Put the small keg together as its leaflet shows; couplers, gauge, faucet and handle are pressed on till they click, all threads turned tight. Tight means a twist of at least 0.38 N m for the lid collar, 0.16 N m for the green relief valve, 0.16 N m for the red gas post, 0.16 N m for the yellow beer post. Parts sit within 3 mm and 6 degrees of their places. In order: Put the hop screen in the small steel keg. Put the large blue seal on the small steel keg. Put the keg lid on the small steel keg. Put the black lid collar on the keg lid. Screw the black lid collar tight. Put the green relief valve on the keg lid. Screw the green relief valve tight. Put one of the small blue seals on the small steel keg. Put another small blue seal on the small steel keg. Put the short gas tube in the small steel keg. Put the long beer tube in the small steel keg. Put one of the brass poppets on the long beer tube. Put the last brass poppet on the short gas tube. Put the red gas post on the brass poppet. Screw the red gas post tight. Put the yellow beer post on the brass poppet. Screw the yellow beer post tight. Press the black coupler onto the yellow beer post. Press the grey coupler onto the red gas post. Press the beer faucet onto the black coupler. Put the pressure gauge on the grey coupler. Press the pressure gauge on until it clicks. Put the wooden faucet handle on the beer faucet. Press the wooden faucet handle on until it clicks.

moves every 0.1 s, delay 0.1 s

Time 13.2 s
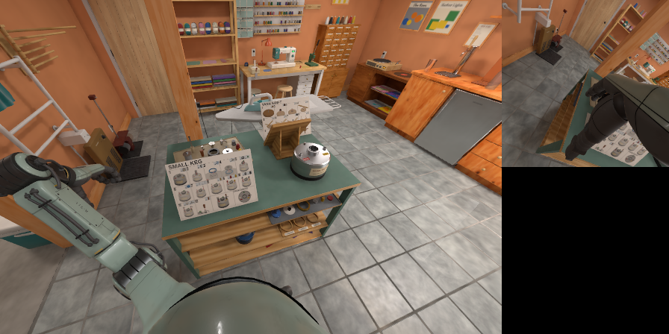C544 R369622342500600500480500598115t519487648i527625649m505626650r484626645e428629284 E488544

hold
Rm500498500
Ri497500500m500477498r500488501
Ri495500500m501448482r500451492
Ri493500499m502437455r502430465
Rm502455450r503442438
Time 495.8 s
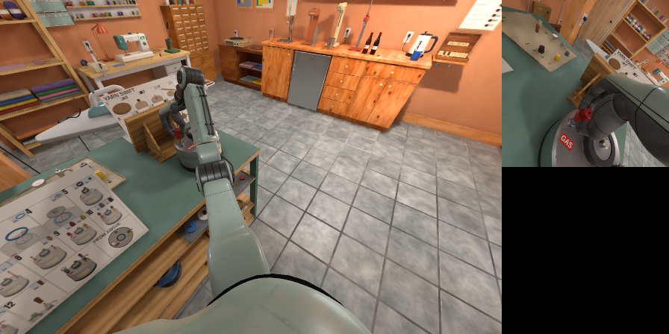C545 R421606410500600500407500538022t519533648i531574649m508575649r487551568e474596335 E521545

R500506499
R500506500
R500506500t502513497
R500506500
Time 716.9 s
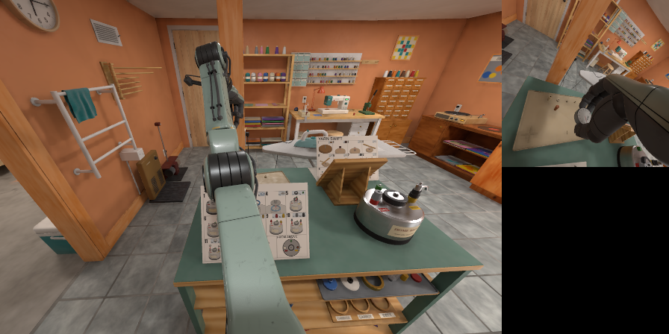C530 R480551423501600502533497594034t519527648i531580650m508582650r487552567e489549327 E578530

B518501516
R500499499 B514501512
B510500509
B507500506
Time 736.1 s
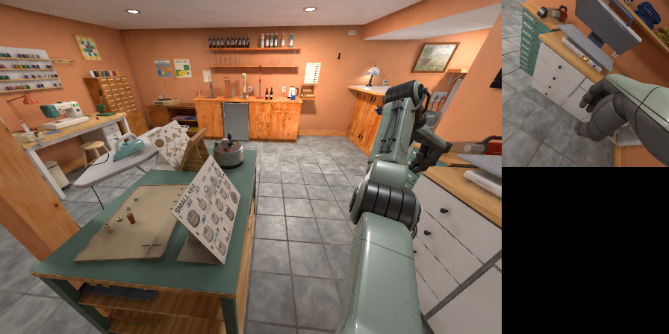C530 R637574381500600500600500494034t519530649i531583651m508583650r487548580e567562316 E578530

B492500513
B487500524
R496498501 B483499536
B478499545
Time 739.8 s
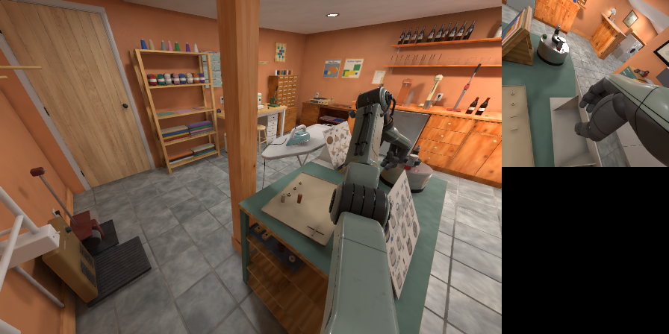C530 R621581395501600500600499509034t519530649i531583651m508583650r487548580e558568322 E578530

R466529528501485500500
R466530529501484500500
R467532528500485499500
R467532526500485500500
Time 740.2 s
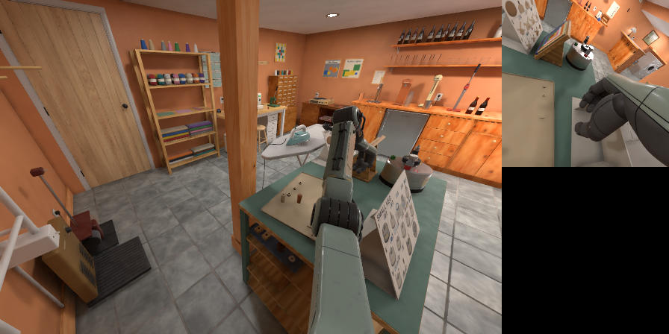C530 R606594408501600500595499532034t519530649i531583651m508583650r487548580e550581325 E578530

R467533525501485500500
R467533525501485500500
R467534524501485500500
R468535523501485500500
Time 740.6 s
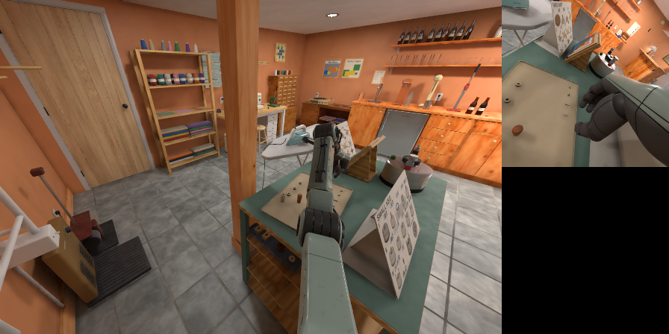C530 R591609420502600500585498553034t519530649i531583651m508583650r487548580e543591326 E578530

R468536522501485500500
R470537520501485500500
R471538519501485500500
R477536515501487500500
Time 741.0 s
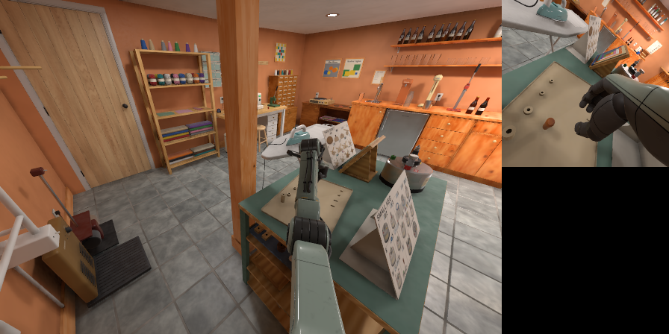C530 R576625430502600501570497572034t519530649i531583651m508583650r487548580e537598326 E578530

R484530511501490500500
R491524506501493500500
R496517503501495500500
R499510500
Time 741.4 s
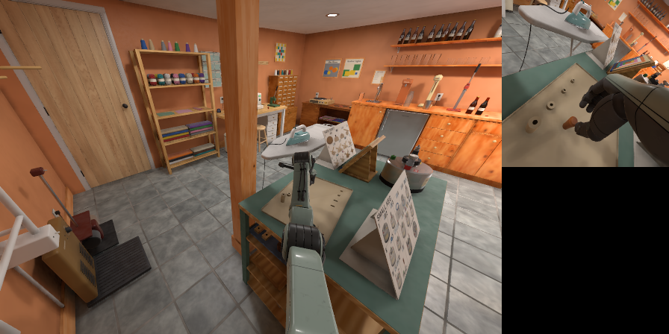C530 R568639435503600502557497582034t519530649i531583651m508583650r487548580e535603325 E578530

hold
hold
R500499500
hold
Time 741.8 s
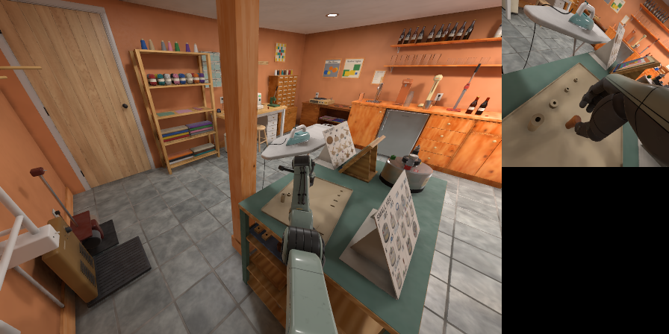C530 R568642435502600503555496583034t519530649i531583651m508583650r487548580e535605324 E578530

hold
hold
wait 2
R500506499
R501513499
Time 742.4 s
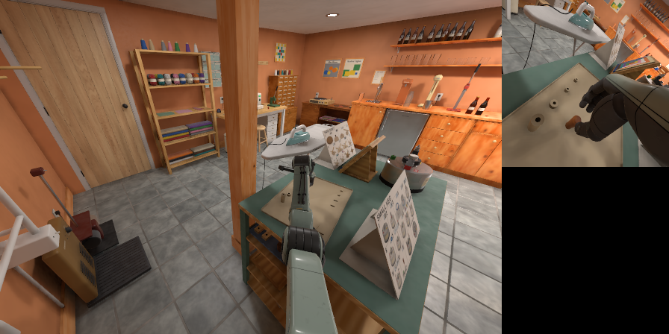C530 R568642435502600503555496583034t519530649i531583651m508583650r487548580e535605324 E578530

R501517500
R500516500
R499513499
R500510500
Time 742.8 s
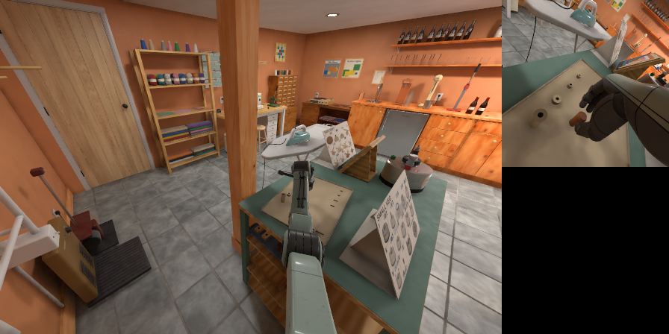C530 R568649435502600503555497583034t519530649i531583651m508583650r487548580e535607324 E578530

R500505500
hold
hold
Rt500505500i500494500m500495500
Rt500506500i500493500m500494500
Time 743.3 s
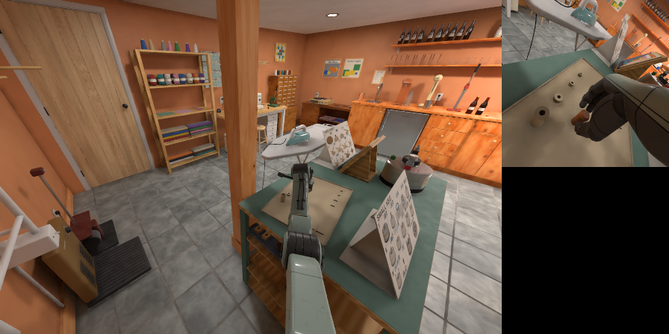C530 R568651435502600503555496583034t519530649i531583651m508583650r487548580e535609323 E578530

Rt500506500i500493500m500494500
Rt500505500i500493500m500494500
Rt500504500i500493500m500494500
Rt500500499i500495499m500494499
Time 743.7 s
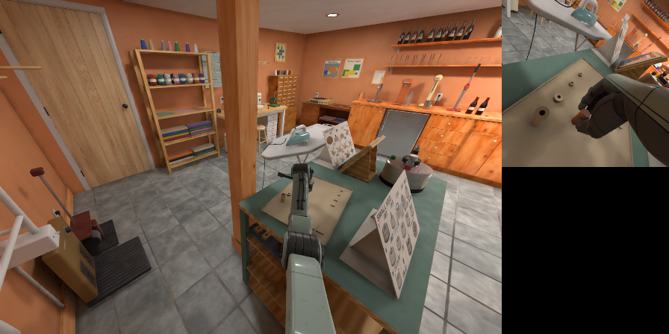C530 R568651435502600503555496583020t520536649i531575651m508576650r487548580e535609323 E578530

Rt500504499m500498499
Rt501511497i499495498m500497498r500501498
Rt502517496i498493498m500495498r500500496
Rt502518495i498492497m499494497
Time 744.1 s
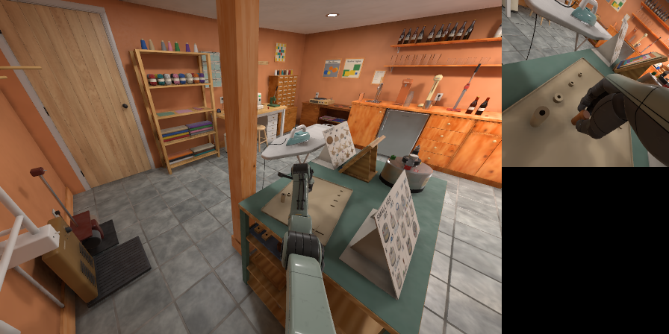C530 R568651435502600503555496583017t519536649i531571650m508573650r487548579e535609323 E578530

Ri498491497m499493497r500500496
Rr500500497
Rr500500497
Rr500501497
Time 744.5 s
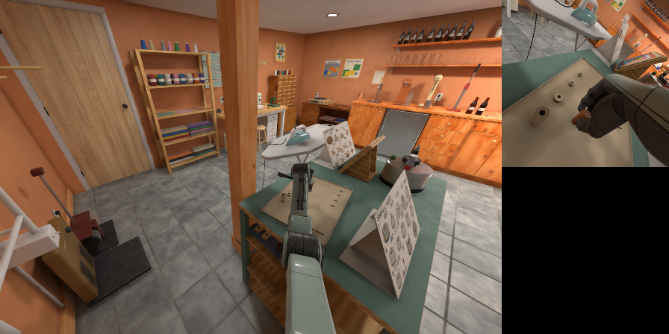C530 R568651435502600503555496583015t519538649i531572650m508573650r487549574e535609323 E578530

hold
R500492499500499501500r500501497
R500478498500498501500
R500464497500497500500r500501497
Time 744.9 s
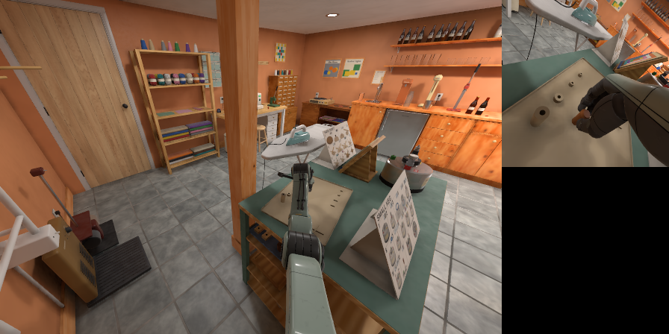C530 R568650435502600503555497584015t519538649i531572650m508573650r487550571e535608323 E578530

R498455496500495500500
R498451495500494500500
R499450495500494500500r500501499
R499450495500495500500
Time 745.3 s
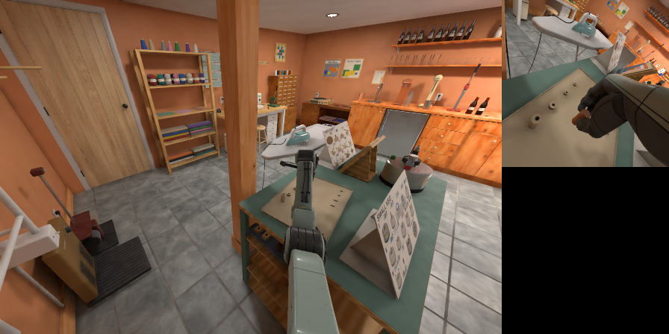C530 R567631434502600503549496587015t519538649i531572650m508573650r487551568e536604324 E578530

R499450494499495500500
R499450494499494500500
R499450495500494500500
R499451495500494500500
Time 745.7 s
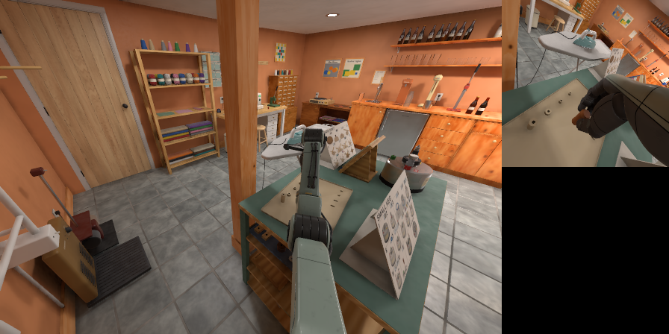C530 R567608431502600503541496591015t519538649i531572650m508573650r487551567e539594327 E578530

R498450494500494501500
R498450494500495501500
R498451495500495500500
R499456495500495500500
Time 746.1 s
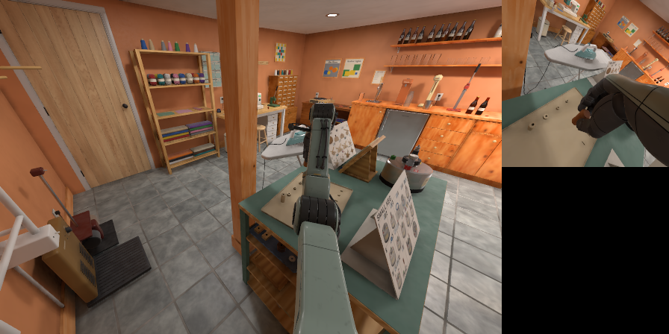C530 R566586429501600504533496594015t519538649i531572650m508573650r487551567e541579328 E578530

R499463496500495500500
R500472497
R500479498500498500500
R499487499
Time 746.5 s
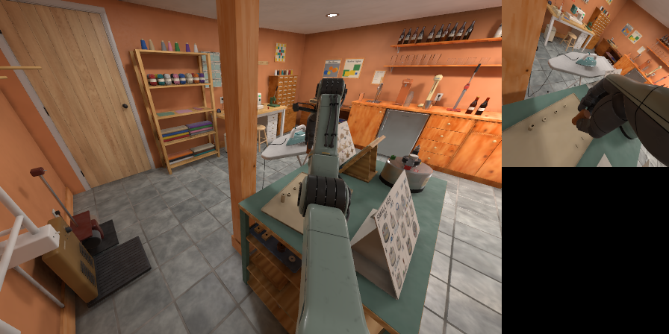C530 R566569427501600504527496596015t519538649i531572650m508573650r487551567e542564328 E578530

R499495499500499500500
R500499500
hold
hold
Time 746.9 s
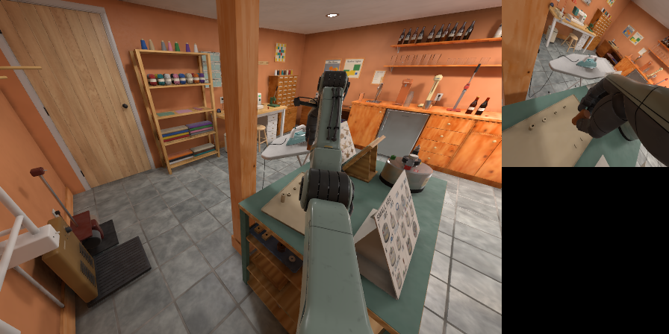C530 R566566427501600503525496597015t519538649i531572650m508573650r487551567e542560328 E578530

B501500498
B504500492
B508500482
B512500473
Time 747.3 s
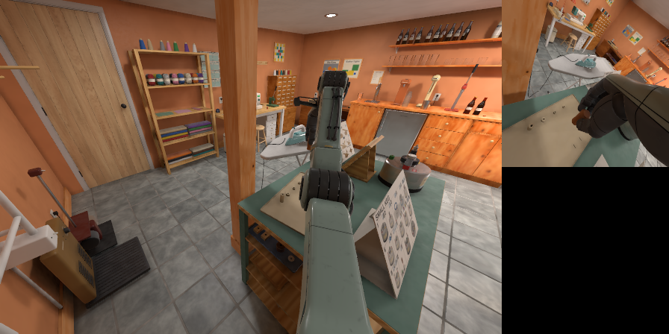C530 R566566427501600504525496597015t519538649i531572650m508573650r487551567e543560328 E578530

R504500498 B516500466
B520499459
B523499452
R502500500 B525499448
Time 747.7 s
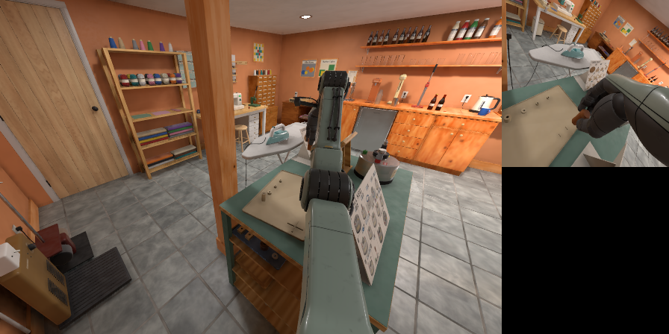C530 R566566427501600503525496597015t519538649i531572650m508573650r487551567e543560327 E578530

B527499444
B529498439
B530498437
R502499498 B530498438
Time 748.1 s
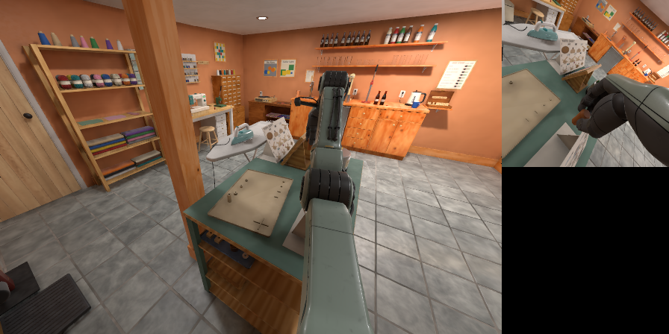C530 R566566427501600503525496597015t519538648i531572650m508573650r487551567e543560327 E578530

B529498439
B528498440
B526498444
B524499449
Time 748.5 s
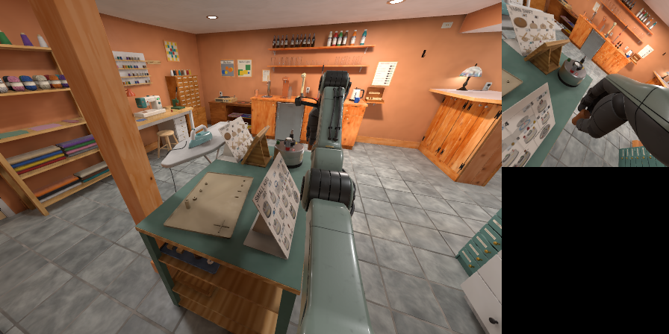C530 R566566426501600503525496597015t519538648i531572650m508573650r487551567e542560327 E578530

B521499455
R497500500 B518499461
B515499468
R498499500 B511499476
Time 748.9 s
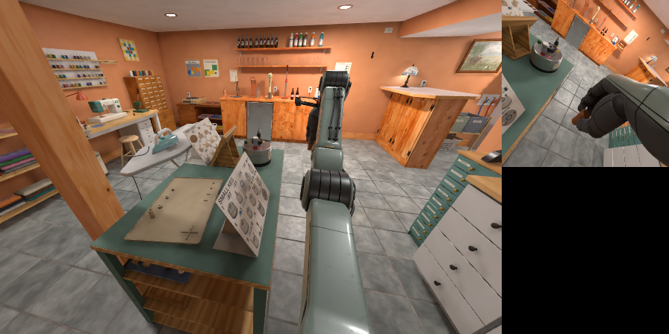C530 R566566426501600504525496597015t519538648i531572650m508573650r487551567e542560327 E578530

B507499485
R497499500 B502500493
hold
hold
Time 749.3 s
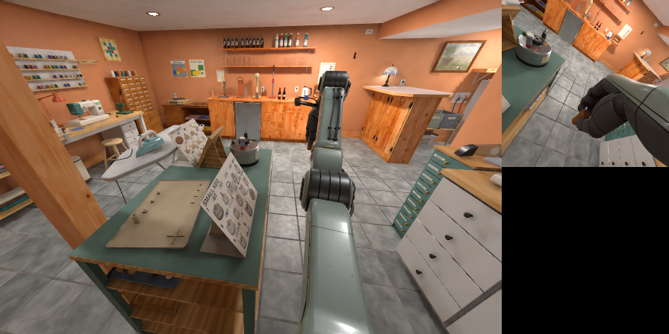C530 R566566427500600504525496597015t519538648i531572650m508573650r487551567e542560328 E578530

hold
hold
hold
hold
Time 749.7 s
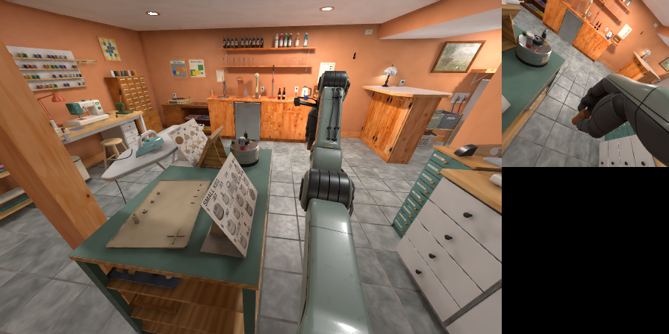C530 R566566427501600504525496597015t519538648i531572650m508573650r487551567e542560328 E578530

hold
B501500501
B504500503
B507500507
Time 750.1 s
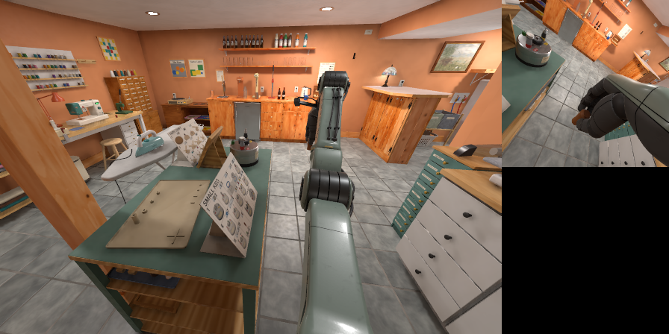C530 R566566427501600504525496597015t519538648i531572650m508573650r487551567e542560328 E578530

B511500512
B516500516
B520500519
B523501523
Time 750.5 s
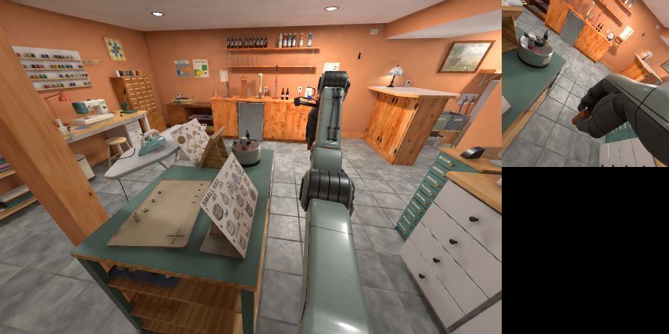C530 R566566427501600504525496597015t519538648i531572650m508573650r487551567e543561328 E578530

R500500500 B527501527
B530501528
B534501530
R501500500 B537501534
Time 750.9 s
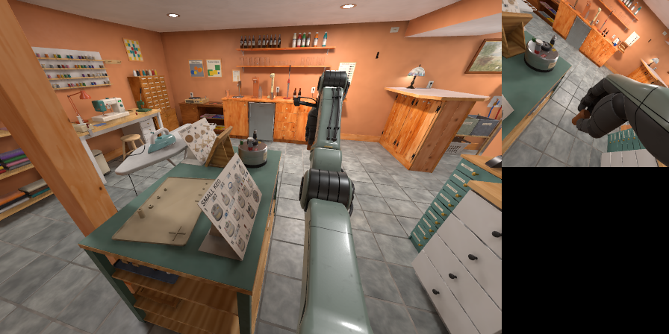C530 R565566427501600504525496597015t519538648i531572650m508573650r487551567e542561328 E578530

B540502537
B543502540
B546502541
R500500500 B549502544
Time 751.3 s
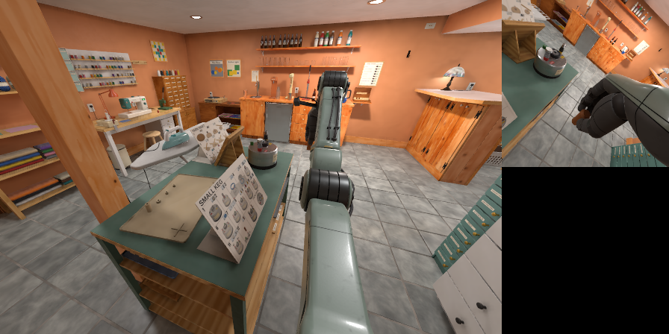C530 R565566427501600504525496597015t519538648i531572650m508573650r487551567e542560328 E578530

B552503547
B554503549
B556503548
B558503550
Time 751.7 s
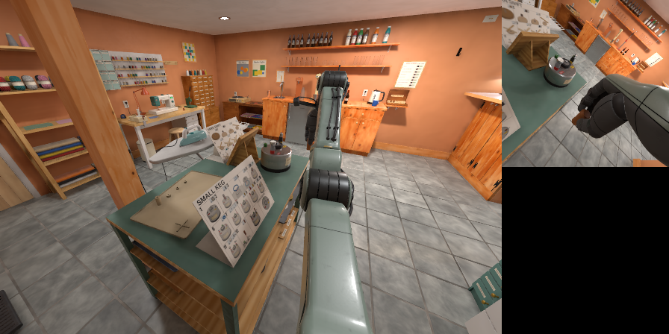C530 R565566427501600504525496597015t519538648i531572650m508573650r487551567e542560328 E578530

B560503553
B562503554
B563504555
Ri498490497m500494498 B563504557
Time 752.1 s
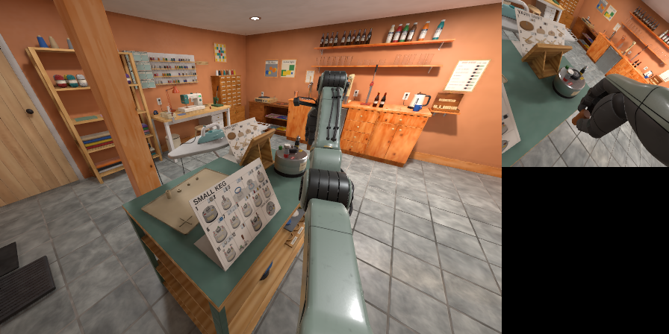C530 R565566427501600504525496597015t519538648i531572650m508573650r487551567e542560328 E578530

B564504556
R499500500 B565504556
B566504557
B566504558
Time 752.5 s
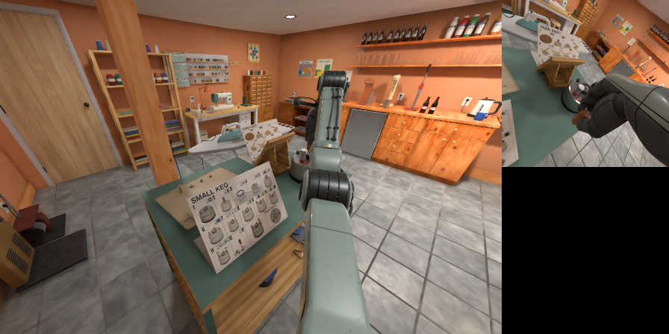C530 R565566427501600504525496597015t519538648i531572650m508573650r487551567e542561328 E578530

B565504558
B565504558
B565504557
B564504556
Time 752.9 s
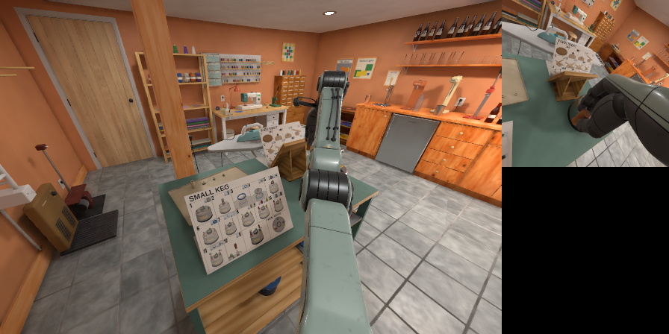C530 R565566427501600504525496597015t519538648i531572650m508573650r487551567e542561328 E578530

B563504555
B561504553
B560504552
B558503550
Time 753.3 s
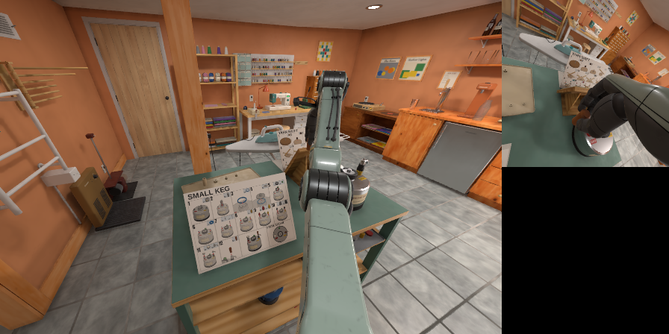C530 R565566427501600504525496597015t519538648i531572650m508573650r487551567e542561328 E578530

B556503548
B554503547
B552503545
B550503542
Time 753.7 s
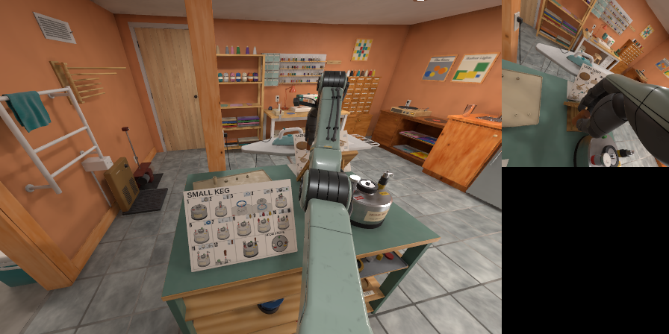C530 R565566427501600504525496597015t519538648i531572650m508573650r487551567e542561328 E578530

B547502539
B544502535
R501499499 B540502534
B537502531
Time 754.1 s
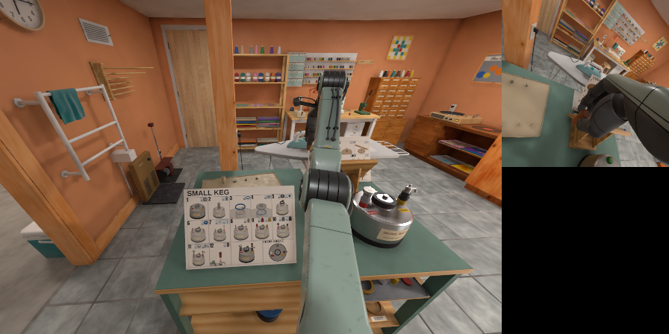C530 R565566427501600503525496597015t519538648i531571650m508573650r487551567e542561328 E578530

B534501526
B531501523
B528501521
B524501518
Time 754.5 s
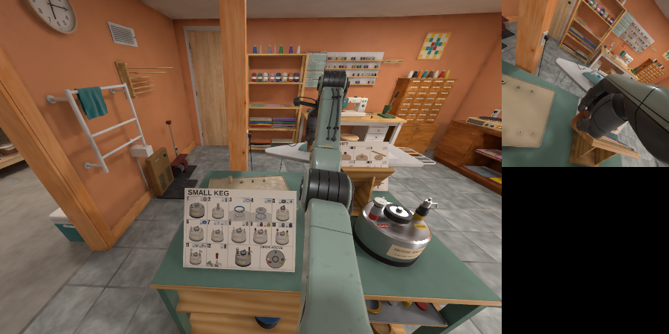C530 R565566427501600503525496597015t519538648i531572650m508573650r487551567e542560328 E578530

R500500500 B520500513
B516500511
B513500510
B509500508
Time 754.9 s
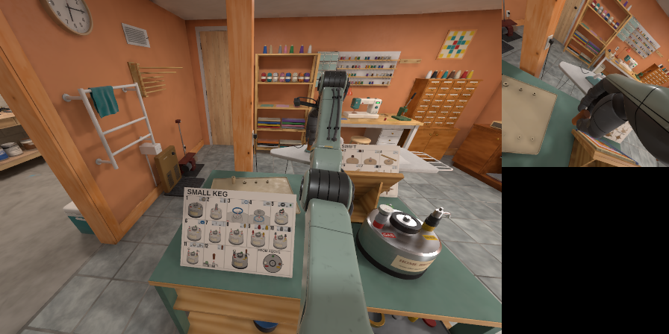C530 R566566427501600503525496597015t519538648i531571650m508573650r487551567e542560327 E578530

B505500505
hold
hold
R512501490 B500500500
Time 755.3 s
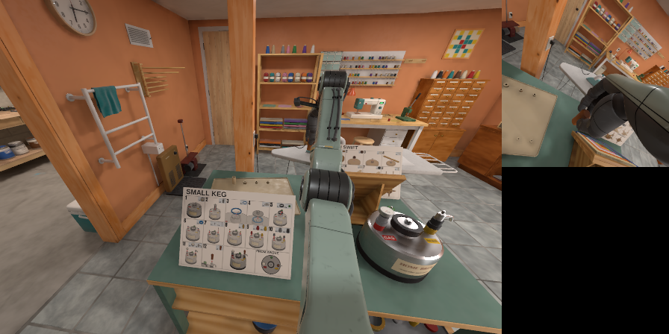C530 R566566427501600503525496597015t519538648i531571650m508573650r487551567e542560327 E578530

R527503481500501500500
R538506474500502501500
R542506470500502500500
R542506469499502500500
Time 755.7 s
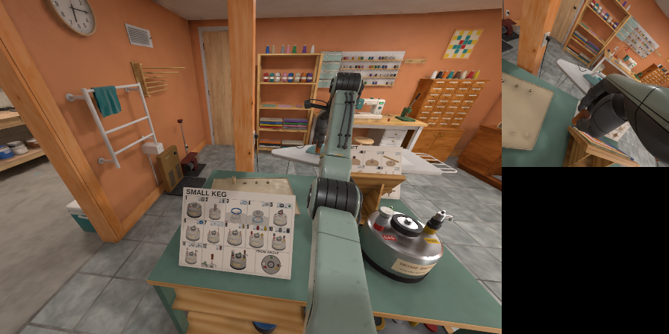C530 R575567420501600504526496596015t519538648i531571650m508573650r487551567e549567326 E578530

R542506469
R543506469499501500500
R544506469500502500500
R543506469500502500500
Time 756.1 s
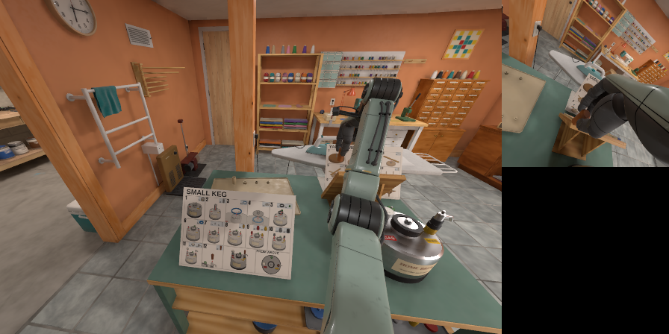C530 R595570406501600504529496596015t519538648i531571650m508573650r487551567e561575320 E578530

R542506469499502500500
R542505470499502500500
R542506470
R542506469500502500500
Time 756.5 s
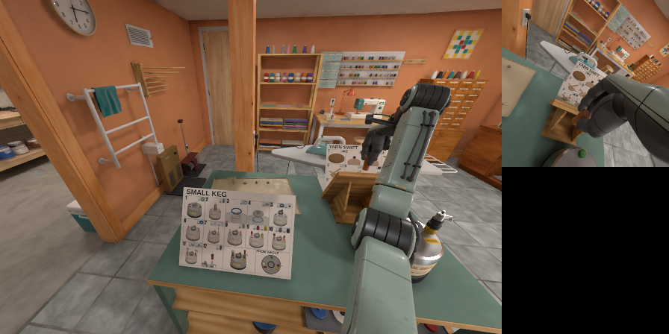C530 R614573392501600504532496595015t519538648i531571650m508573650r487551567e573579312 E578530

R542506469500502500500
R542506469499502500500
R542507470499502500500
R542508470500502500500
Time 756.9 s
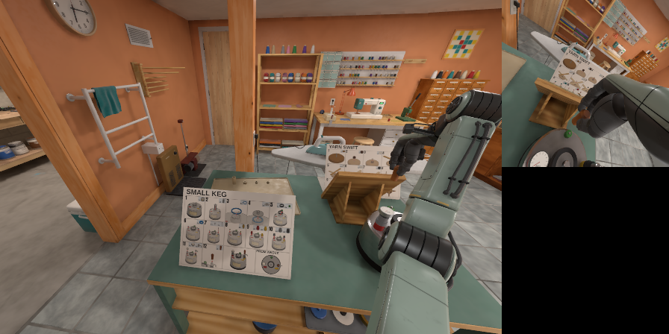C530 R633576378501600503534497594015t519538648i531571650m508573650r487551567e584580303 E578530

R542509470500502500500
R541510470500502500500
R539511471
R533513476500502499500
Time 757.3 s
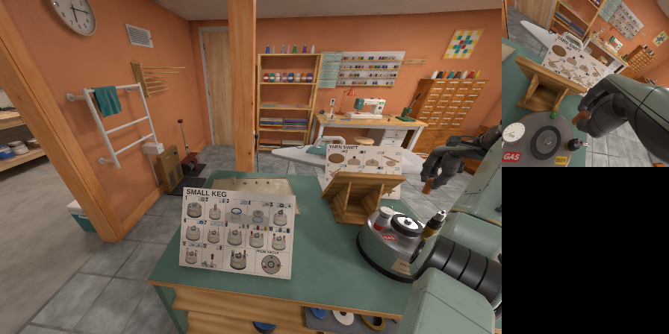C530 R651580365501600503537497593015t519538648i531571650m508573650r487551567e593579293 E578530

R525515482
R514516490
R505515497
R500509500t504516495
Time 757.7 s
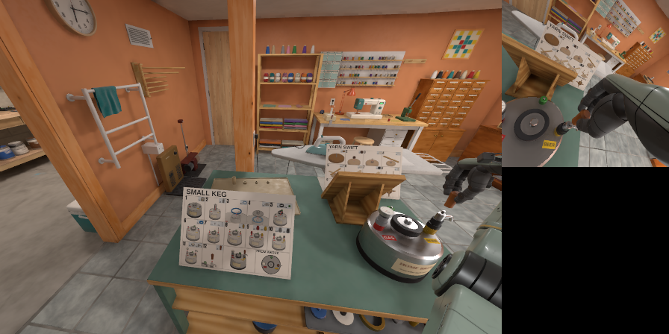C530 R663586357501600503538497592015t519538648i531571650m508573650r487551567e598581287 E578530

hold
hold
hold
R500500500
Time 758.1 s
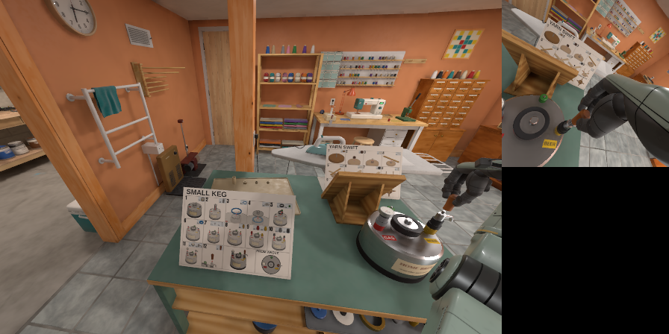C530 R663589357502600503538497592015t520538648i531572651m508573650r487551567e597583287 E578530

hold
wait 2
R499501499501500500500t502516496i498489496
R499503499502500501500
R499503500502500501500
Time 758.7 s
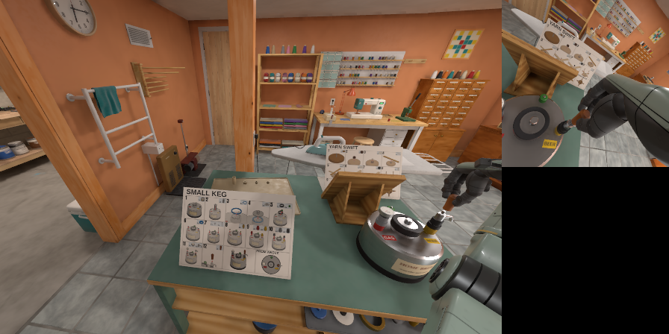C530 R663589357502600504538496592015t520538648i531572651m508573650r487551567e598584286 E578530

R499503500
R499503500
R500504500
R500505500
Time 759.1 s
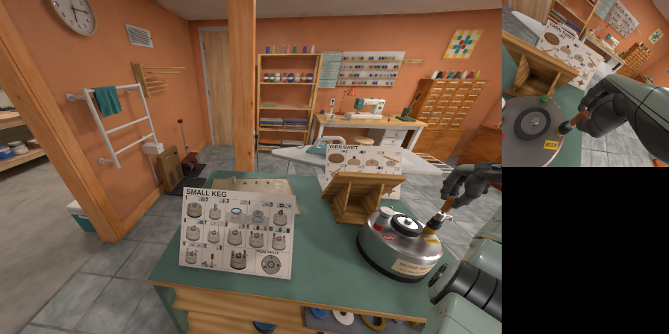C530 R663591357501600505538495592015t519537649i531571650m508572650r487551567e598586286 E578530

R500506500
R500506500
R500505500
R500503500
